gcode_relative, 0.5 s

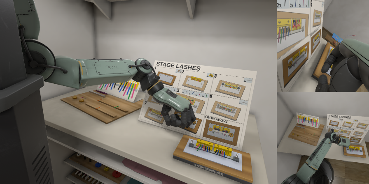R 210 -468 52, -5 -15 -99, -52 -84 16, 0, tips 22 43 129, 24 70 130, 8 52 89, -13 48 80. Base. Camera -353 -259 384, 94 -8 -32, -8 -100 3

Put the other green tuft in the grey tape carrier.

G91 G1 X100.5 Y87.8 Z0.5 A2.8 B-1.0 C-9.1 S0.5
